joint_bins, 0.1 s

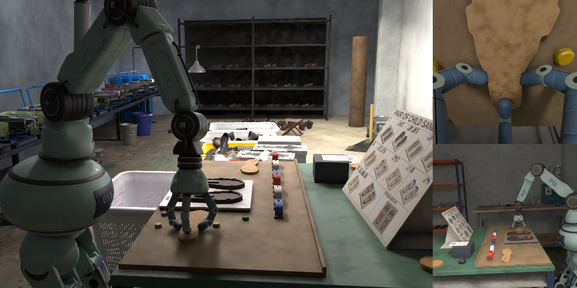R joints 29 37 110 -20 23 19, 403 -282 878, 1 -21 -98, 88 -47 11, 42, tips 0 -31 134, 25 15 133, -24 14 133. Torso joints 309. Base. Camera 593 -1249 1299, -12 97 -21, 99 12 -1

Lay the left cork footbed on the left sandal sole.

128 128 128 128 128 128 53 128 129 128 128 128 128 129 127 128 128 128 128 128
